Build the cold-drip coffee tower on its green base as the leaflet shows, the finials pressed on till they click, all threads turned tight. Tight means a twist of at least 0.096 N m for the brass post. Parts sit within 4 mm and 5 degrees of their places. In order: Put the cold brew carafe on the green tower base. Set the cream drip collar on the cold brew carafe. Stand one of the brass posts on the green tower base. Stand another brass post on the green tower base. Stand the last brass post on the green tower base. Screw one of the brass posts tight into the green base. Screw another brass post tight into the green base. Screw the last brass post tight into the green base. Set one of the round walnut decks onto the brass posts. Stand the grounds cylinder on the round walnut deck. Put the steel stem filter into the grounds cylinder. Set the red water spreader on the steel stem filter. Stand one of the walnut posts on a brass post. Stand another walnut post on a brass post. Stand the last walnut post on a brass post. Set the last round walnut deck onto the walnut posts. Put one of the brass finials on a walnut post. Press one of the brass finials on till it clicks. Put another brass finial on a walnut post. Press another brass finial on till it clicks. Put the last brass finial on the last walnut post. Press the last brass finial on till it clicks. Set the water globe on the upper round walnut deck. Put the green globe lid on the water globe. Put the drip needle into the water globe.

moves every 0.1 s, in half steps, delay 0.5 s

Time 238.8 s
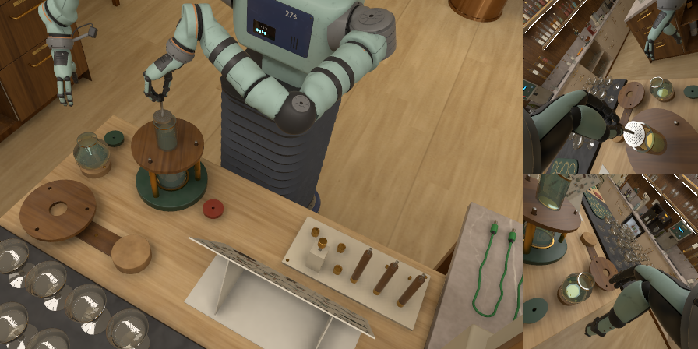C552 R389722485500600500502500400075t513496604i518583606m503583605e411650571 L455692454500600500586500552007t513470605i518452606m505450606e532670422

hold
hold
L504498500
L504502500
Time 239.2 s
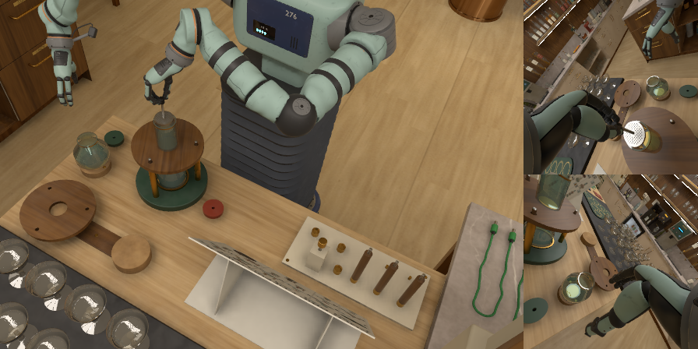C552 R389722485500600500502500400075t513496604i518583606m503583605e411650571 L455694454502600504586496552007t513470605i518452606m505450606e532672422

L504504500
L503504502
L503506502
L503506502
L504502500
hold
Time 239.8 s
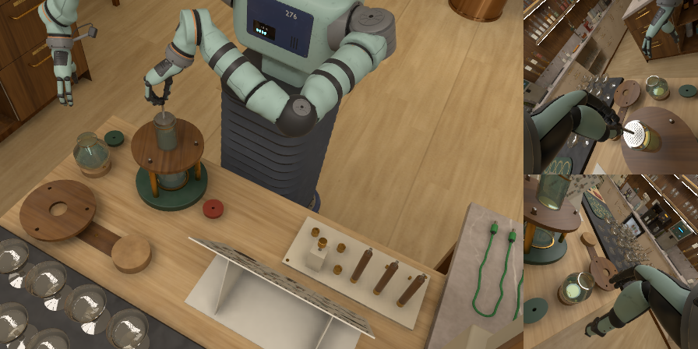C552 R389722485500600500502500400075t513496604i518583606m503583605e411650571 L455695454502600504586496552007t513470605i518452606m505450606e533672422

hold
L503498502
hold
hold
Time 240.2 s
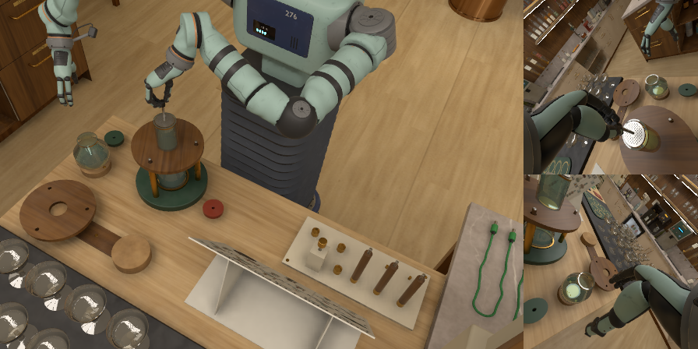C552 R389722485500600500502500400075t513496604i518583606m503583605e411650571 L455697454502600504586496552007t513470605i518452606m505450606e533674422

hold
L503496502
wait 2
L504526500
L504556500
L504564500
L502560501
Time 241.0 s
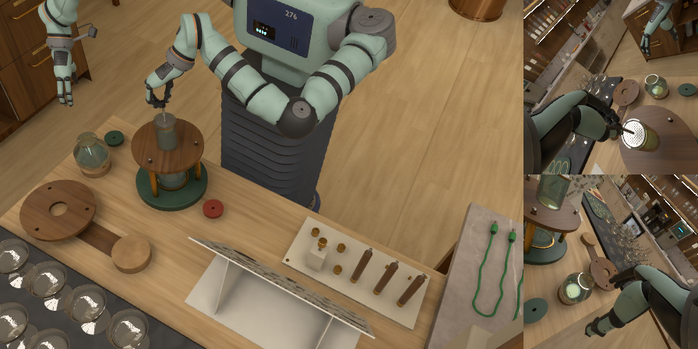C552 R389722485500600500502500400075t513496604i518583606m503583605e411650571 L455697454502600504586496552007t513470605i518452606m505450606e533674422

L502542501
L503520502
hold
hold
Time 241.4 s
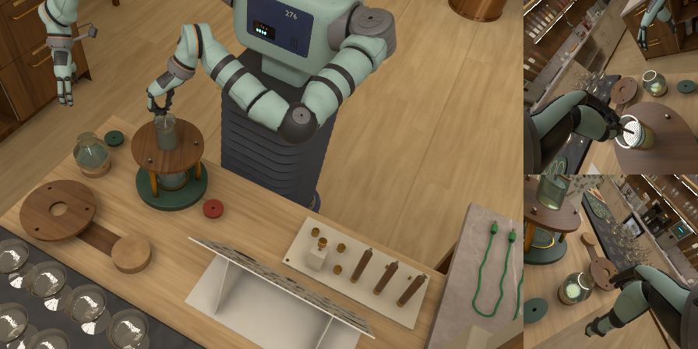C552 R389722485500600500502500400075t513496604i518583606m503583605e411650571 L455706454502600504586496552007t513470605i518452606m505450606e534678422

hold
Lt498504499i500497500m500498500
Lt499503499m500497500
Lt500502499i500497500m500496500
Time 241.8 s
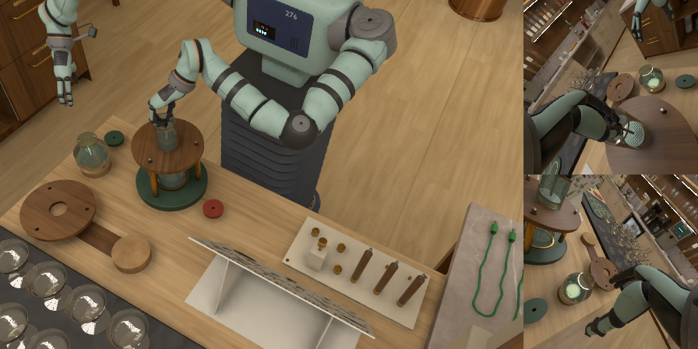C552 R389722485500600500502500400075t513496604i518583606m503583605e411650571 L455714454502600504586496552007t513470605i518452606m505450606e536685423

Lt500505499i500497500
Lt500507500i500499500
Lt501509501i500501500m500498501
hold
hold
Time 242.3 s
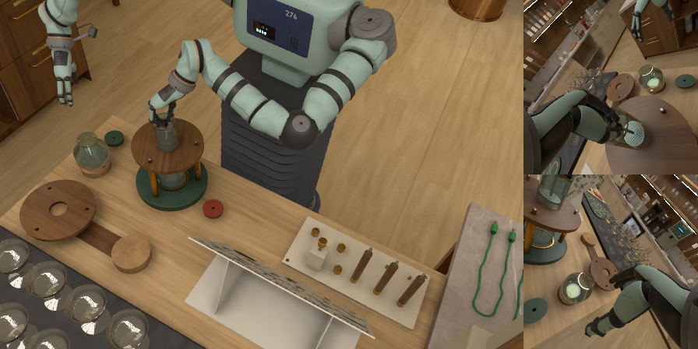C552 R389722485500600500502500400075t513496604i518583606m503583605e411650571 L455714454502600504586496552010t512472605i518450605m505449605e536685423

L503500499
hold
hold
L507476497t500502500m500499500
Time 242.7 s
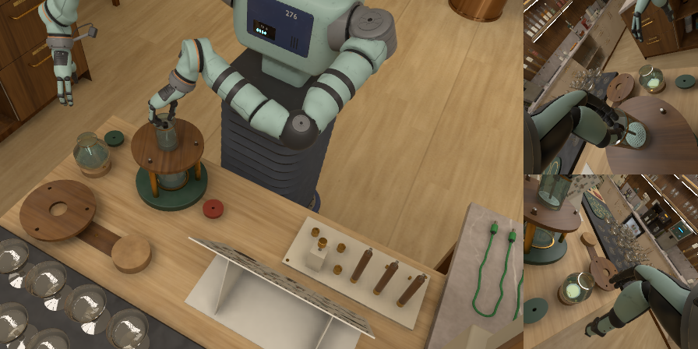C552 R389722485500600500502500400075t513496604i518583606m503583605e411650571 L455713454502600504586496552013t512474603i518448605m505450605e536685423

L513452491t500499500m500499500e500480493
L528452482t500501500i500495500m500497500
L544464469497500501500t500507500i500489500m500490500
L559482457t500513500i500485500m499486500
L570502450497500501500t500518500i500482500m499482500
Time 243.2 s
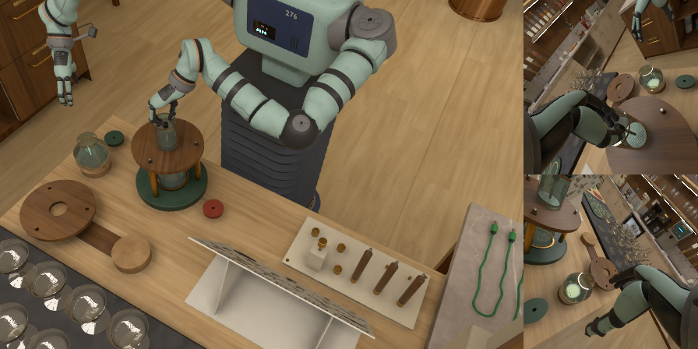C552 R389722485500600500502500400075t513496604i518583606m503583605e411650570 L455713454502600504586496552015t513477604i518449605m505450605e536685423

L566530452t500519500i500482500m499481500
L559552457t500519500i499482500m500480500
L554566461498500499500t500512500m500486500
L551572461497500501500t500505500e575560505
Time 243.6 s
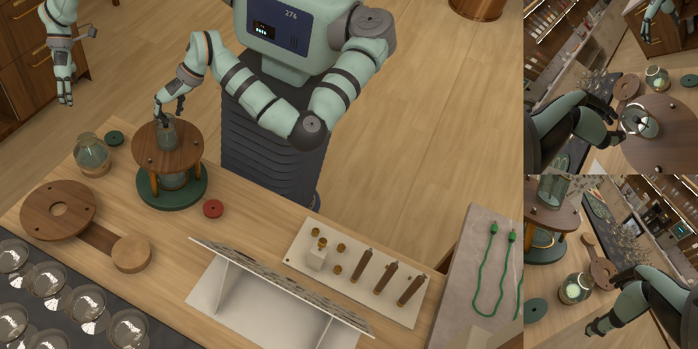C552 R389722485500600500502500400075t513496604i518583606m503583605e411650570 L462704448501600503586497552025t513481604i518443606m505444605e540681419

R502496501 L546578465
L539582473497500501500
L528588482
L515592491
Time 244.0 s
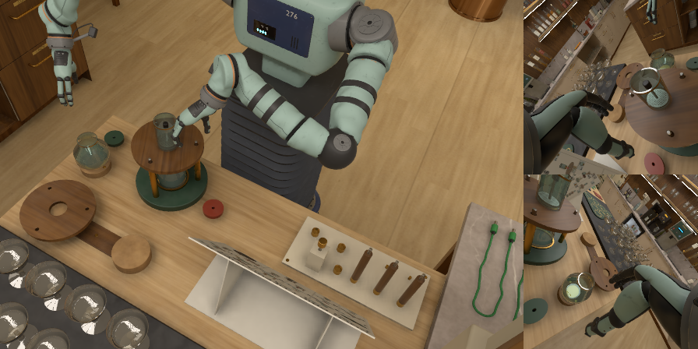C552 R389722485500600500502500400075t513496604i518583606m503583605e411650571 L476713438501600502586498552070t513503605i518420606m504421605e556687412

L510594495
L508596498
L508596498
L507590497
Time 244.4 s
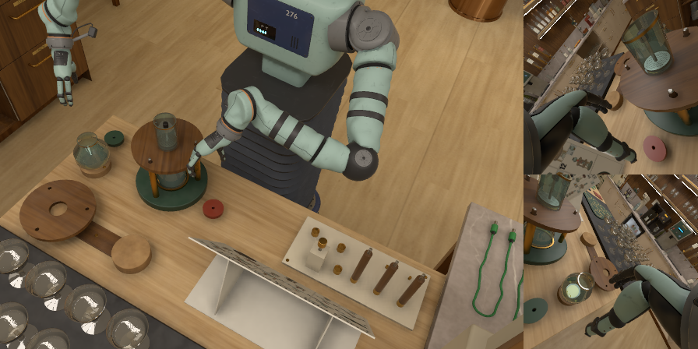C552 R389722485500600500502500400075t513496604i518583606m503583605e411650571 L484731431500600500586500551076t513505605i517417606m504416605e572699414

L506574499
L504554500e500514512
L503528499
hold
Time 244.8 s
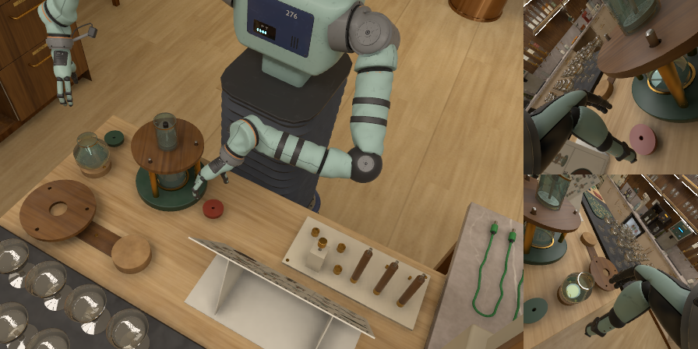C552 R388722485500600500502500400075t513496604i518583606m503583605e411650570 L486753429501600500586499551076t513505605i517417606m504416605e578708420

hold
hold
hold
hold
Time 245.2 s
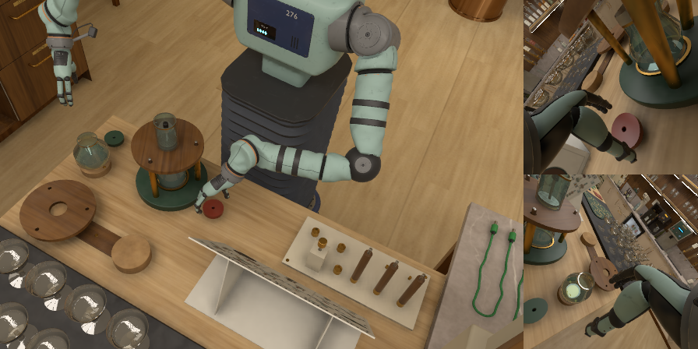C552 R389722485500600500502500400075t513496604i518583606m503583605e411650570 L487769429501600500586499551076t513505605i517417606m504416605e579714425

hold
L500496500
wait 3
L502512501
L502526501
L504528500
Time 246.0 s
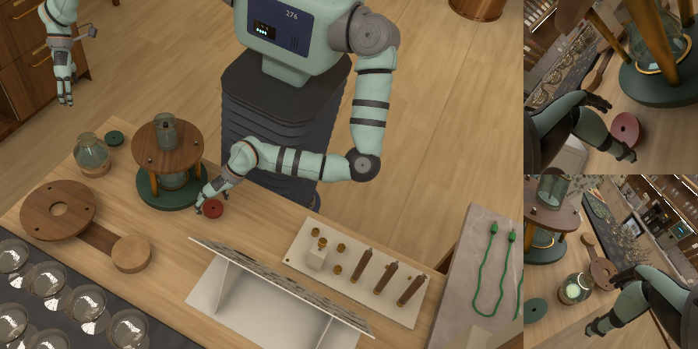C552 R389722485500600500502500400075t513496604i518583606m503583605e411650570 L487769429500600500586500551076t513505605i517417606m504416605e579714425

L504524500
L503514502
hold
hold
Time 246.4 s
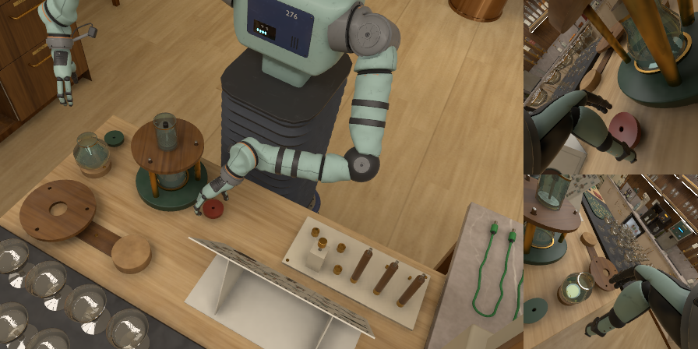C552 R389722485500600500502500400075t513496604i518583606m503583605e411650570 L486771429500600500586499551076t513505605i517417606m504416605e579715426

hold
Lt500496500i500504500m500505500
hold
Lt500496500m500505500
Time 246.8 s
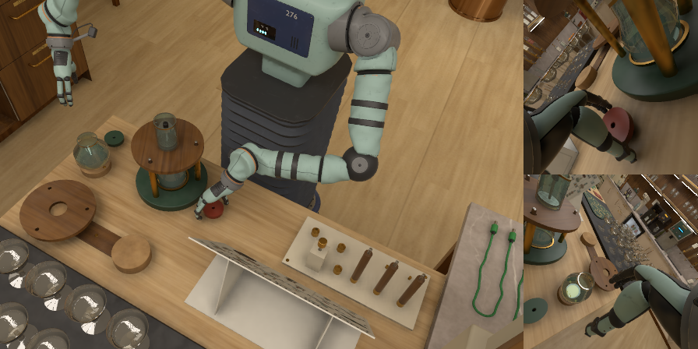C552 R389722485500600500502500400075t513496604i518583606m503583605e411650570 L487776429500600500586499551076t513505605i517417606m504416605e579716427

Lt500497500i500503500m500505500
Lt500496500i500503500m500505500
Li500503500m500505500
Lt500497500i500503500m500505500
Lt500497500i501503500m500505500
Lt500497500i501503500m500505500
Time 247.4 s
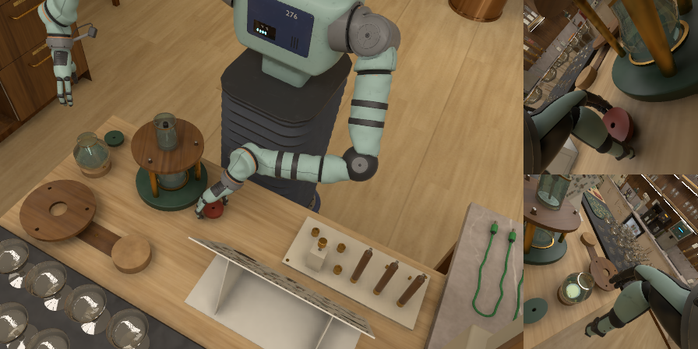C552 R389722485500600500502500400075t513496604i518583606m503583605e411650570 L487776429500600500586500551067t513501605i517421606m504421605e579716427

Lt500497500i500503500m500505500
Lt500502500i500504500m499500500
Lm500499500
Li500503500
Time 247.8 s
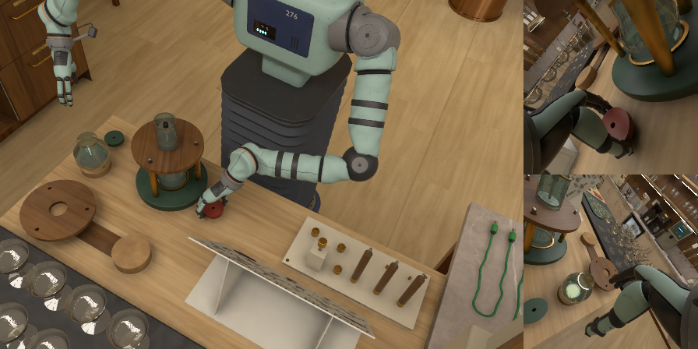C552 R389722485500600500502500400075t513496604i518583606m503583605e411650570 L487776429500600500586500551059t513497605i517425606m504427605e579716427

Li500504500
Lt500501500
Lt500499500i500501500m500501500
Lt500491500i500504499m500503499
Lt500484500i500507499m500505499
Lt501483500i500509499m500505499
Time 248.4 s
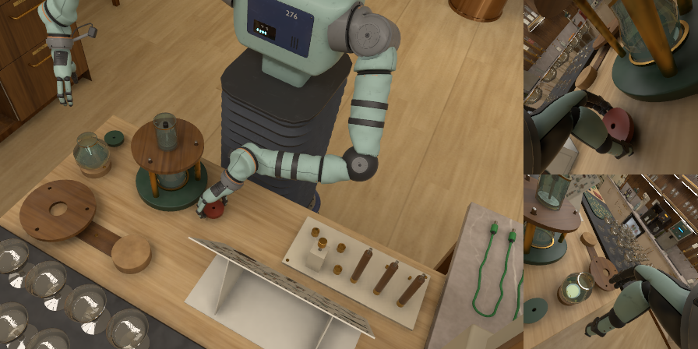C552 R389722485500600500502500400075t513496604i518583606m503583605e411650570 L487776429500600500586500551056t513498605i518429606m504429605e579716427

Lt501483499i499511499m500507499
hold
Li499511499
hold
L503480499
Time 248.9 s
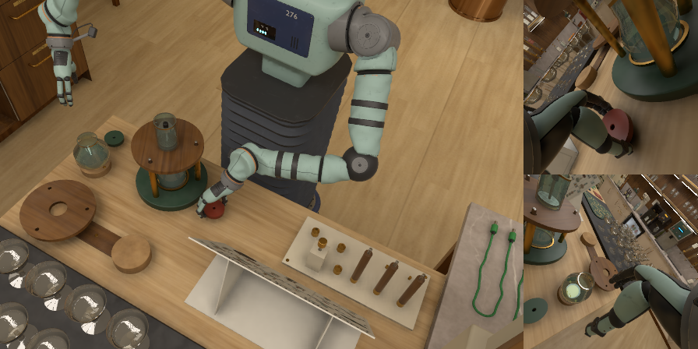C552 R389722485500600500502500400075t513496604i518583606m503583605e411650570 L487776429500600500586500551052t513496605i518432605m504431605e579716427

L502450501
L501424503e501476477
L499406502500502500500e498468470
L498396503e493464470
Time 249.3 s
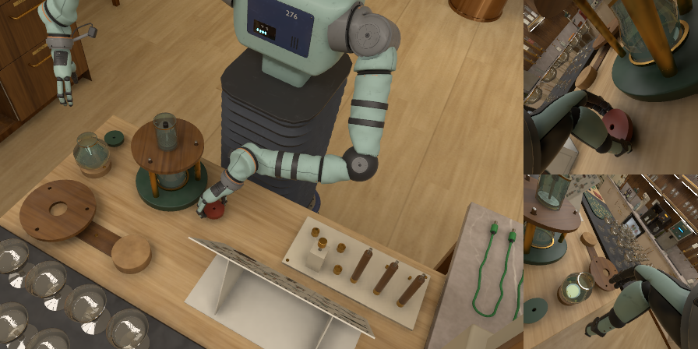C552 R388722485500600500502500400075t513496604i518583606m503583605e411650570 L487776429500600500586500551050t513495605i518432605m503431605e579716427

L498394503500502500500e489462469
L497394505500502500500e483460470
L500394504500502500500
L496394507500504500500
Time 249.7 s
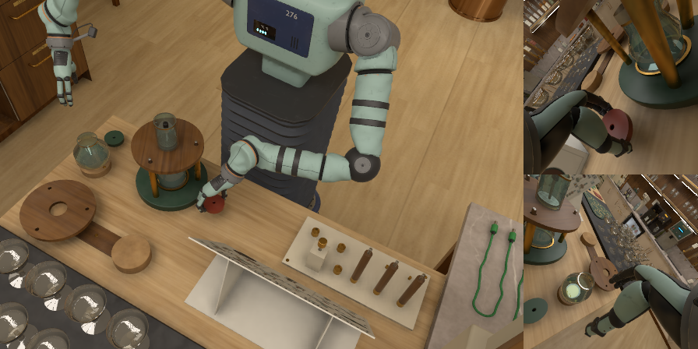C552 R389722485500600500502500400075t513496604i518583606m503583605e411650570 L487766429500600500586500551050t513495605i518432605m503432605e579714425

L491394511501506498500
L479398518501512498500
L465406530500518500500
L456412536500522500500
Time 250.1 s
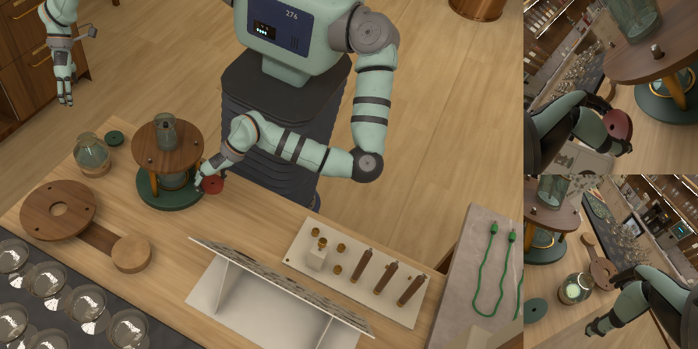C552 R389722485500600500502500400075t513496604i518583606m503583605e411650570 L486744430500600500587500550050t513495605i518432605m503432605e577706418

L455418538500522500500
L450434541500524500500
L443460549500528500500
L438480553501532503500
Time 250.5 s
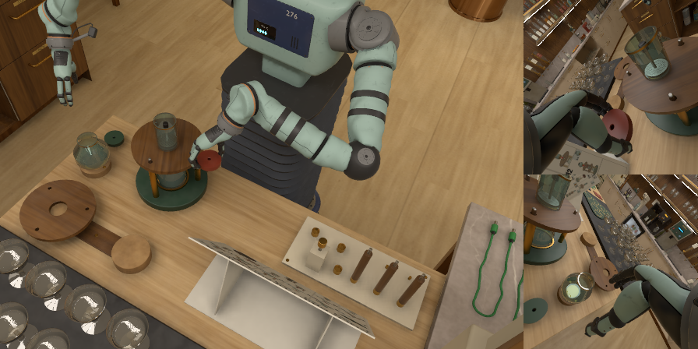C552 R389722485500600500502500400075t513496604i518583606m503583605e411650570 L483721432500600500589500545050t513495605i518432605m503432605e570694412

L435494553501534503500
L445508545499528502500
L465522530499518502500
L483522515501510503500
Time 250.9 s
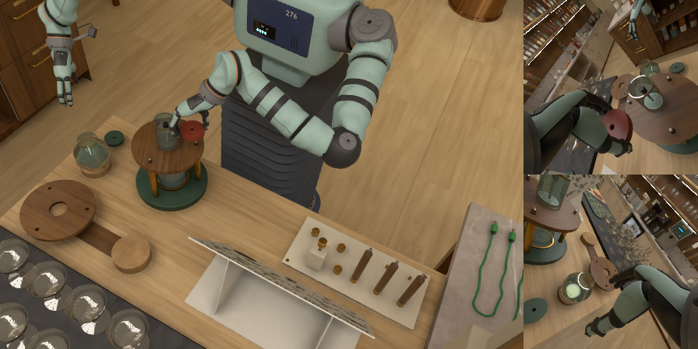C552 R388722485500600500502500400075t513496604i518583606m503583605e411650570 L472704440500600500596500529050t513495605i518432605m503432605e556683411

L496510507
hold
L504498500
hold
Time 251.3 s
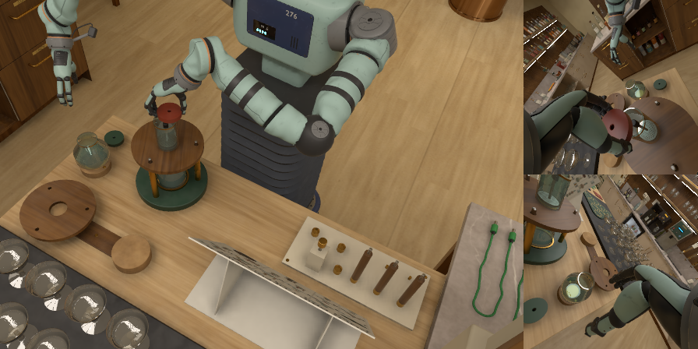C552 R388722485500600500502500400075t513496604i518583606m503583605e411650570 L458703452500600499600500506050t513495605i518432605m503432605e542682418

hold
L502504504501500498500
L501510506e495512508
L501510506501500498500e496514510
